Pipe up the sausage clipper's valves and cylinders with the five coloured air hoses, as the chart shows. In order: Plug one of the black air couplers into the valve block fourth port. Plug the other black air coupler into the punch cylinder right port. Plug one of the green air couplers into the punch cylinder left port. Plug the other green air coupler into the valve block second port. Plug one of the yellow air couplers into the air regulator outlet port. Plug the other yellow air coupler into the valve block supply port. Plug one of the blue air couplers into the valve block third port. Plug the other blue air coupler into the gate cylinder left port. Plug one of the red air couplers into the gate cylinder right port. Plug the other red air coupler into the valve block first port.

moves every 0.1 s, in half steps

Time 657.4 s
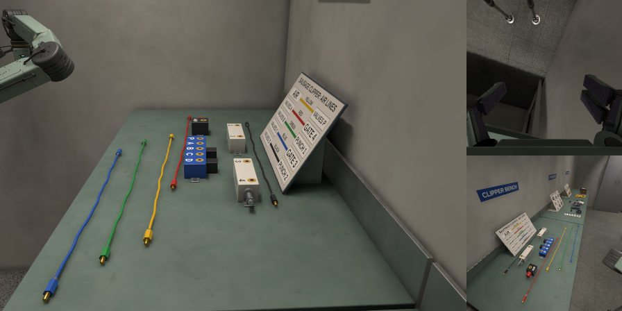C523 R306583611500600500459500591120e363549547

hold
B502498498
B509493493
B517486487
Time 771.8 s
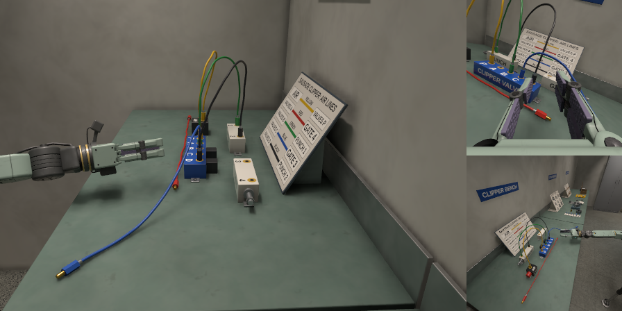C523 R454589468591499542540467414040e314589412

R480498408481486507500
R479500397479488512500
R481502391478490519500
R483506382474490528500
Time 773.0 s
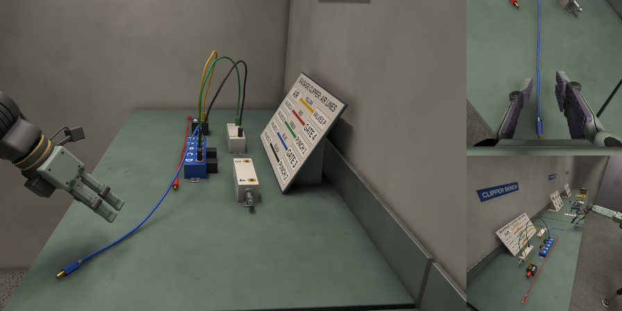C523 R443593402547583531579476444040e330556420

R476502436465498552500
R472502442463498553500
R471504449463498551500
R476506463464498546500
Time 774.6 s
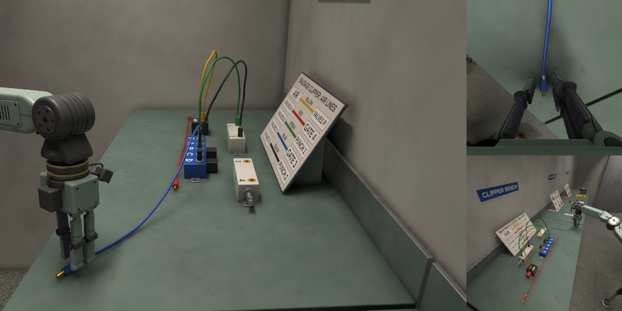C523 R434608387496600492586500449030e358554436

R498526501
R500514500
hold
hold
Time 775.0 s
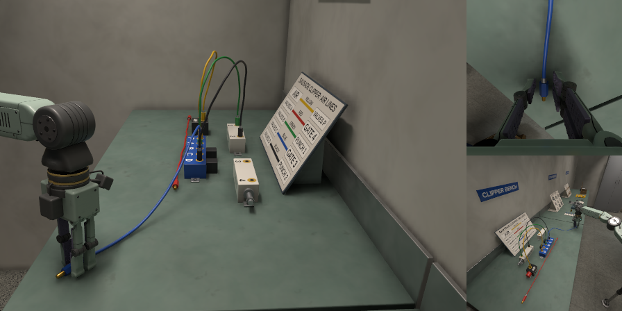C523 R434610387496600493586500449030e357555434

hold
R500500500500500500470
hold
hold
hold
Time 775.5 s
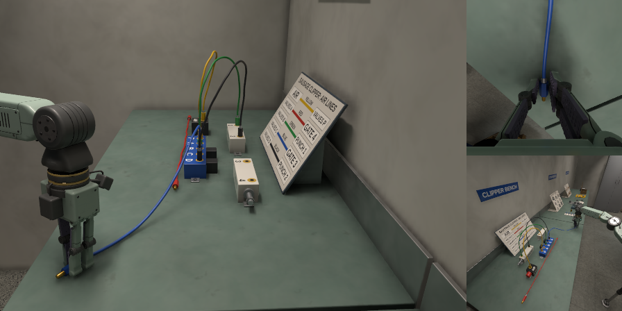C523 R434610387496600493586500449016e357555434

hold
hold
hold
hold
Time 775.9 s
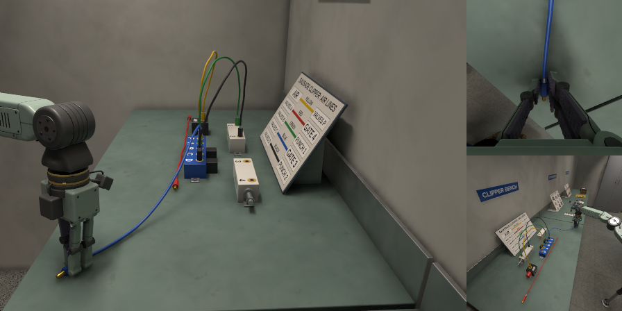C523 R434610387496600493586500449015e357555434

hold
hold
R500494500
R500482500
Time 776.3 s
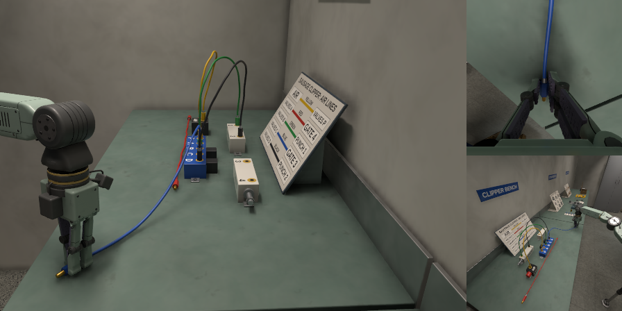C523 R434609387496600493586500449014e357555434

R501468502
R501456502
R500452500
R500458500
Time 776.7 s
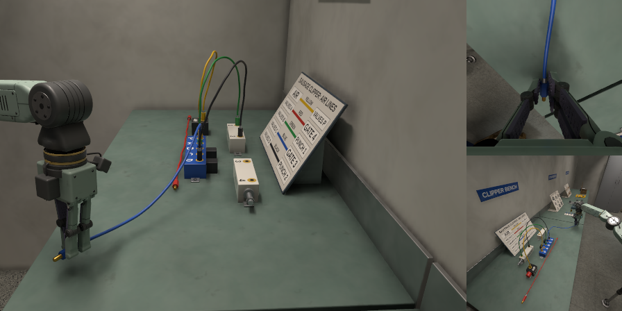C523 R434600387496600493586500449014e360553437

R500470500
hold
hold
hold
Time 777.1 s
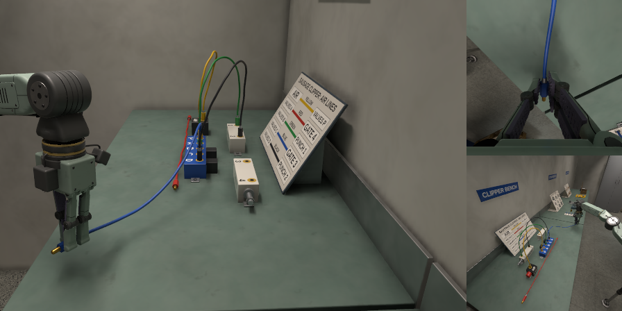C523 R434598387496600493586500449014e361553439

hold
hold
R502486504506494495500
R505474511517488490500
R514472529529480482500
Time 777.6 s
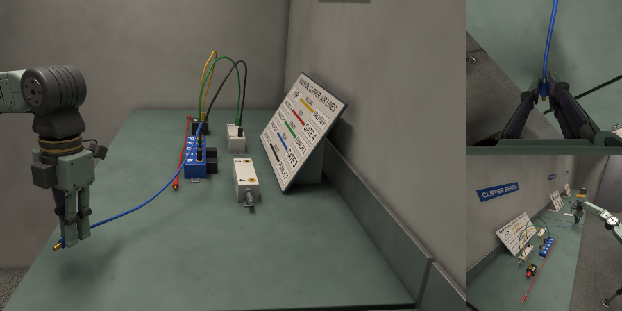C523 R435595388500600498588499453014e362554439

R525484548537474476500
R534490561542472471500
R540494569544474468500
R548496581545476465500
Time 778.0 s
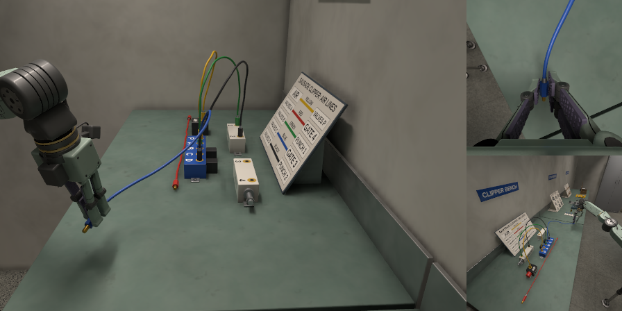C523 R442592401517594529595492470014e365558440

R551494584545480465500
R559492589545484465500
R567490597547488464500
R573488600547494464500
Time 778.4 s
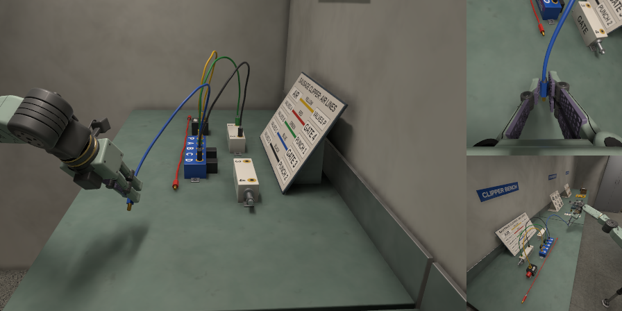C523 R454591420533573560594476477014e362564435

R576486603549498463500
R581484603548502466500
R587484602546508471500
R589482597542512477500e511548504
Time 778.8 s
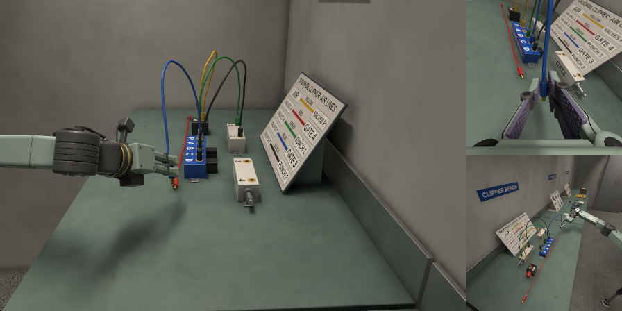C523 R470588441547540579587465466014e361576432

R592482598541516485500e519544511
R592484595539520494500
R593486593540524501500
R597490591538526510500
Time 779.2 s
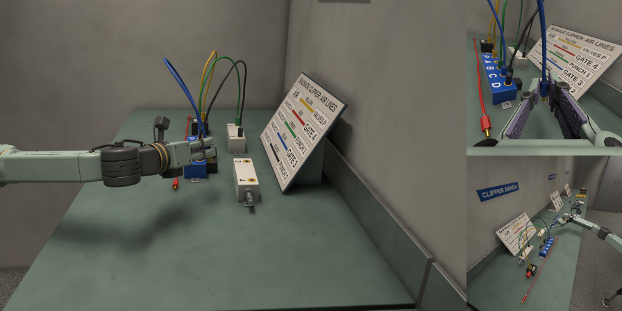C523 R490584462559513580579473446014e366584436

R594498586535528521500
R584510577528524522500
R570520566519518517500
R552530548510512511500
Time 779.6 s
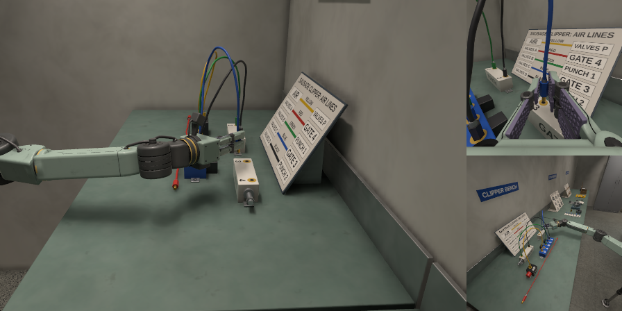C523 R507585478570506571572496430014e374587445

R533534531
R516524515
hold
R501500502
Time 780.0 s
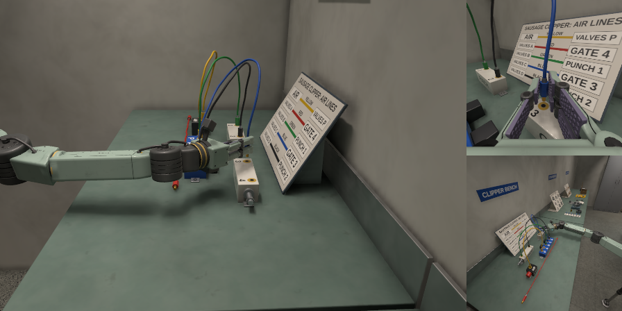C523 R511590482571506570570498429014e378589449

hold
hold
hold
hold
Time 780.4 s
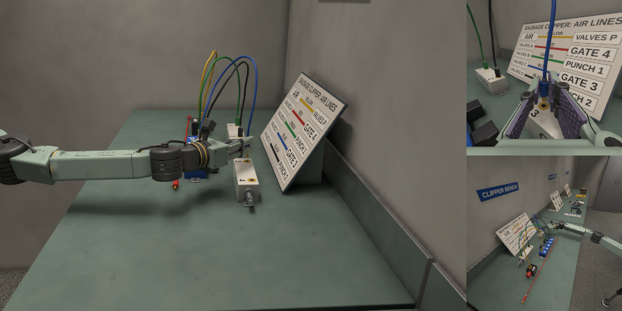C523 R511590482571507570570498429014e378589449

hold
hold
hold
hold
R500508500
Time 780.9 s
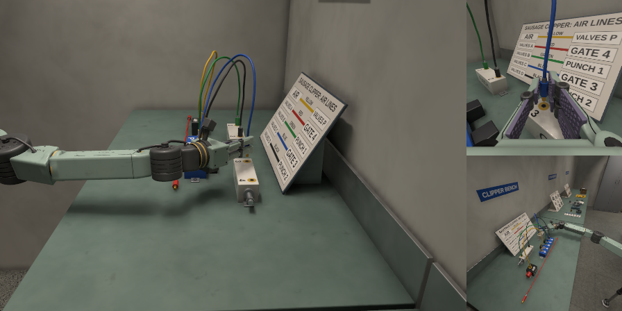C523 R511590482571507570570498429014e378589449

R500514500
R500516500
R500514500
R500514500
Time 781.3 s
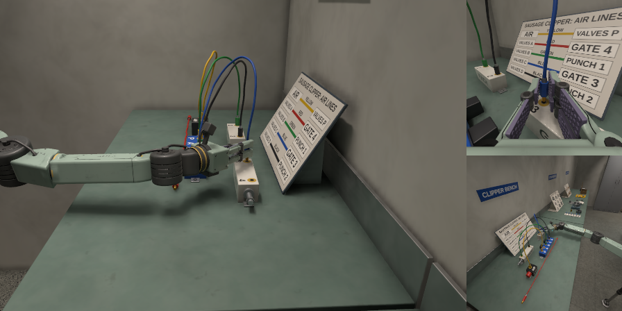C523 R511592482571507570570498429014e378591449

R500516500
R500518500498500501500
R502522499497500504500
R503530501495500504500
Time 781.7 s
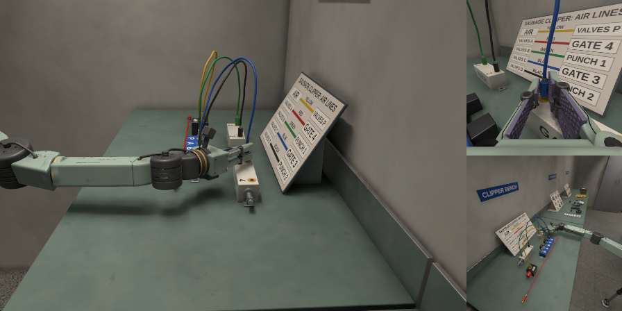C523 R511595482571507570570498429014e378592450

R503538501494500505500
R503548501493500508500
R503556501494500510500
R503550501
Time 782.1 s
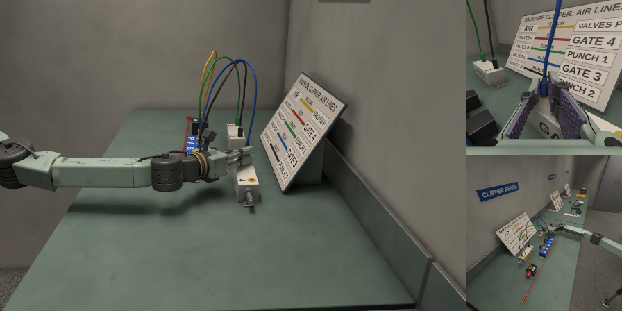C523 R511597482572508569570497428014e378593450

hold
hold
R503538501
R502526499496498506500
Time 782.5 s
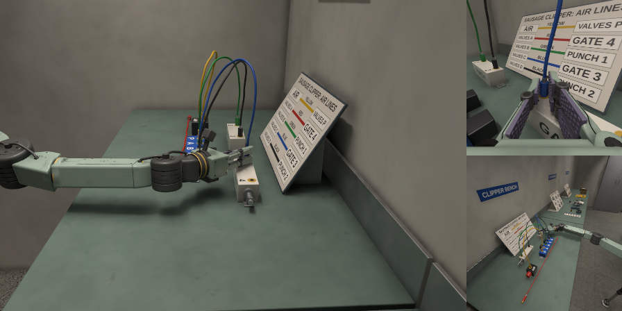C523 R511597482572508569570497428014e378593450

R502510499500498504500
R501498497501500502500
R499494498503500501500
hold
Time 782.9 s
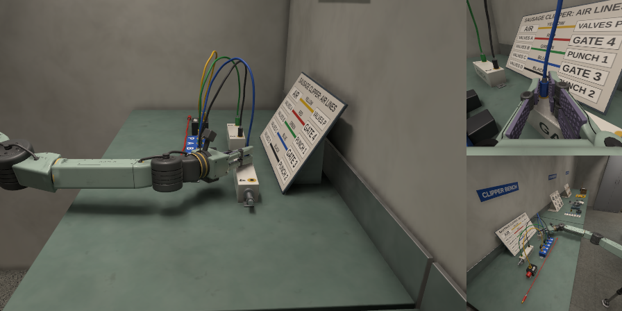C523 R511597482571508570570498429014e378593450

hold
hold
hold
hold
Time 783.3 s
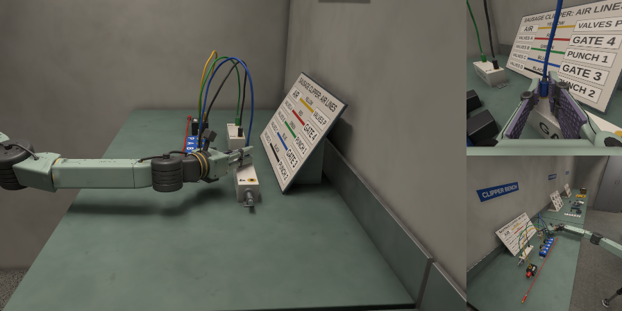C523 R511597482571508570570498429014e378593450

hold
R500498500500500500500
hold
hold
hold
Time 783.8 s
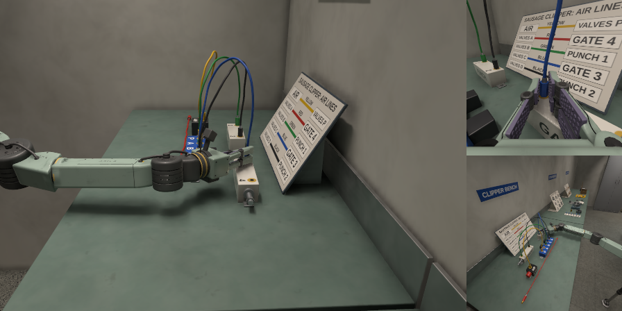C523 R511597482571508570570498429014e378592450

hold
hold
hold
hold
R500498500500500500514
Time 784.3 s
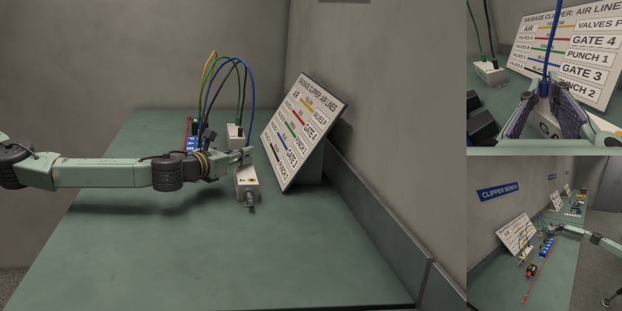C523 R511597482571508570570498429014e378592450

hold
R500500500
hold
R498504501
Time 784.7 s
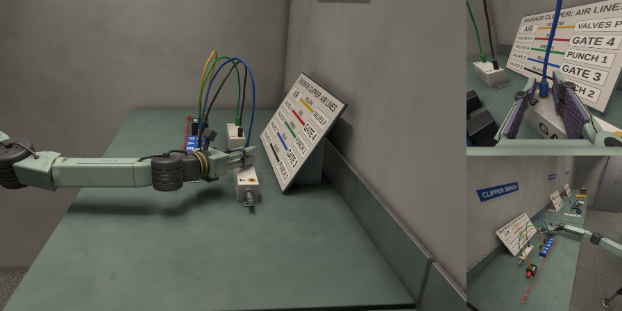C523 R511596482571508570570498429028e378592450

R484496485
R463490465499500498500
R455490462484494503500
R459492475463486511500
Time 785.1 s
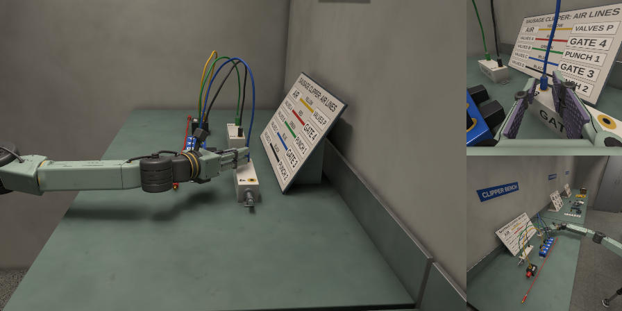C523 R505595476570511570571496430028e372591442

R459488489451480514500
R452488492448480516512
R446488495447478519500
R441488497448478521500
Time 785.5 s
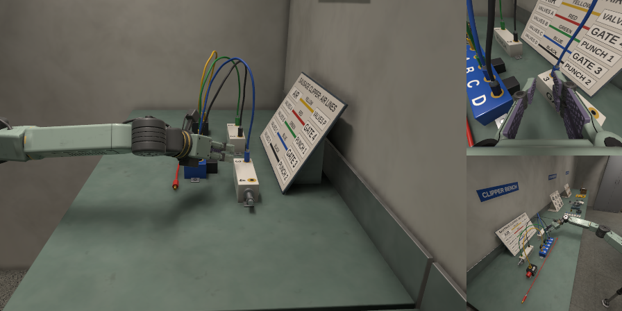C523 R495593474557545569582480446033e371573441

R437488499450478520500
R431488500449476522500
R420490501450476524500
R412494502451476523500e477420513
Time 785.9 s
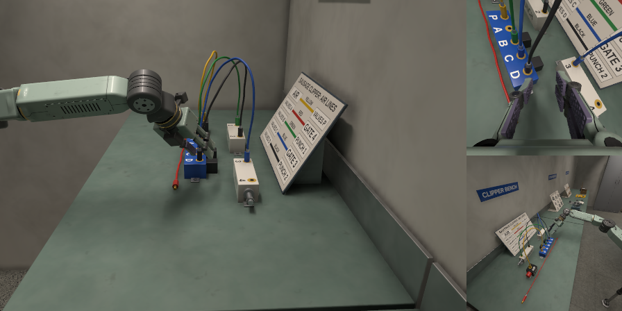C523 R481590474537575554592477468040e368557444

R413502500452474525500e483440515
R426510498455474526500e502472517
R457514498452474525500e530498534
R489510496449478522500e552500562
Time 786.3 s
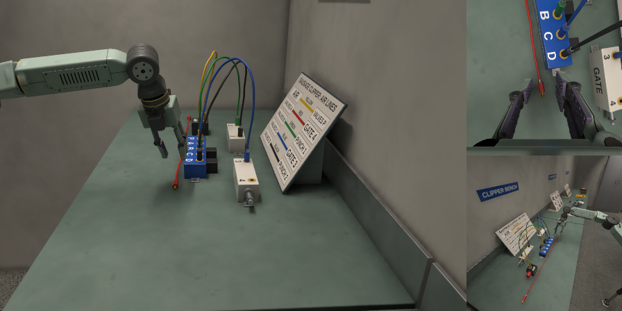C523 R466591472516595529599486492040e367549447

R506510499450480520500
R509512500452484516500
R506520499463488511500
R503530501475492508500
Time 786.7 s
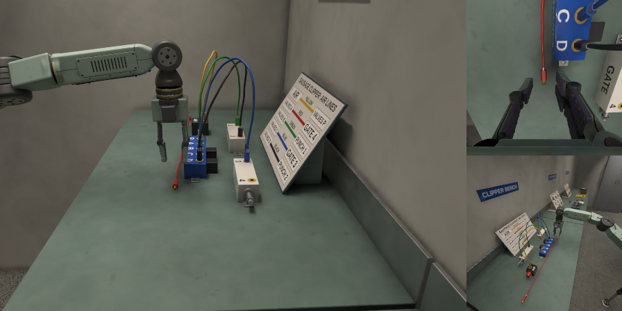C523 R467594472503600497600497506040e377547461

R501528502488494503500
R502514504496498502500
hold
R500500500500500500500
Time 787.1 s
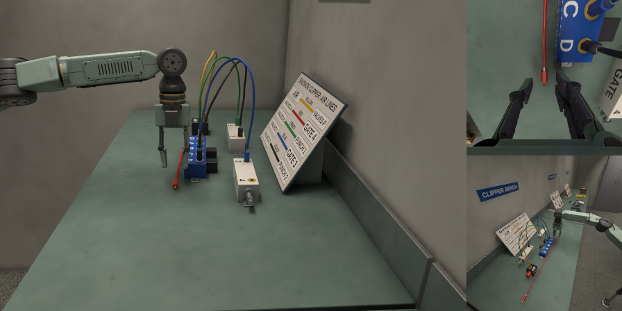C523 R467598472501600491600500508040e378548462

hold
R500500500500500500490
R501514502
R501534502
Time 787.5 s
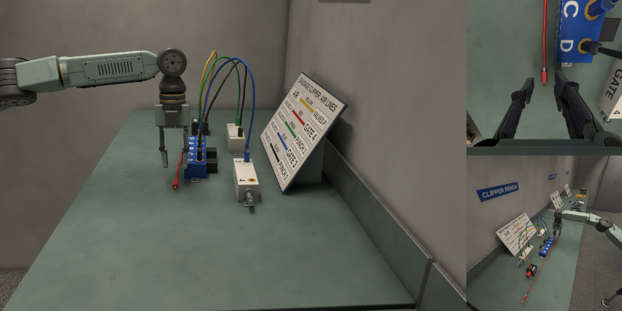C523 R467599472501600491600500508032e378549462

R500548500500498500500
R500548500
R501540502
R501528502
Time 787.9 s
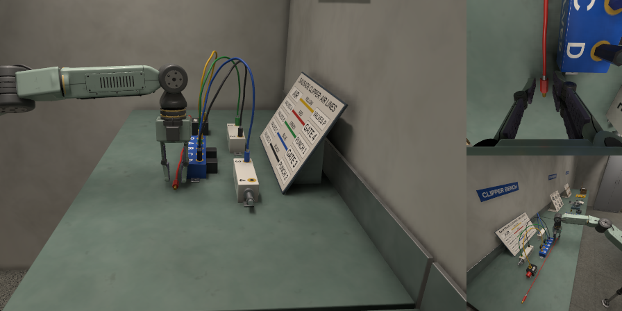C523 R467608472501600491600500509030e378552459

R500514500
hold
hold
R500500500500500500470
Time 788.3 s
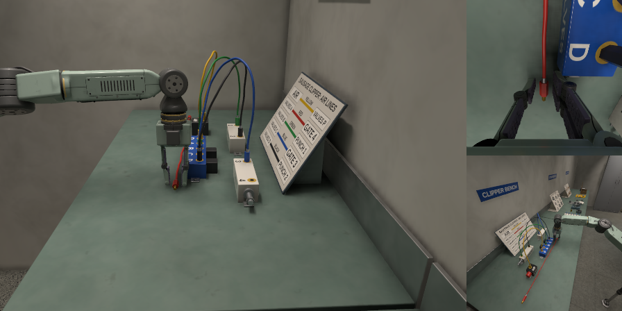C523 R467610472501600491600500509030e378553459

hold
hold
hold
hold
